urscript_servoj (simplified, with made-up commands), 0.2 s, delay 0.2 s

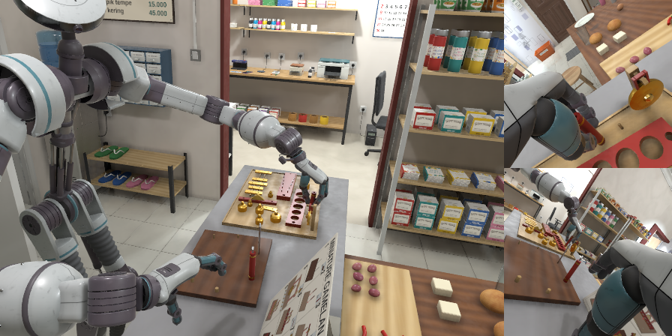R joints 22 50 -3 97 108 -66 -64, 620 -355 994, 22 43 -87, 37 79 49, 119, tips 21 -14 152, 30 130 154, 6 130 154. L joints 67 49 -63 88 44 -58 41, 811 307 926, 0 0 -100, -100 1 0, 5, tips 20 -44 153, 35 -72 155, 9 -66 153. Torso joints 544. Base. Camera 909 -969 1620, -24 88 -41, 96 28 4
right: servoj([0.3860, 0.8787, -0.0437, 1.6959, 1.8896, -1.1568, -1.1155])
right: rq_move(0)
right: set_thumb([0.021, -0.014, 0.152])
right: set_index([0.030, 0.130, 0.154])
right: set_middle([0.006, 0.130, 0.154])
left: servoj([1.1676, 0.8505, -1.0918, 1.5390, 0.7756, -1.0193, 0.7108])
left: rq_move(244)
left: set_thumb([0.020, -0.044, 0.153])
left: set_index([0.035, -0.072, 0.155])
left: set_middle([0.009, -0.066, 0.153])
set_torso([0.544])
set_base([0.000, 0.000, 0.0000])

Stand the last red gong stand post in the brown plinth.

right: set_middle([0.006, 0.130, 0.155])
left: servoj([1.1940, 0.8619, -1.0735, 1.5670, 0.8012, -1.0658, 0.7002])
left: rq_move(255)
left: set_thumb([0.022, -0.054, 0.150])
left: set_index([0.033, -0.064, 0.152])
left: set_middle([0.009, -0.064, 0.152])
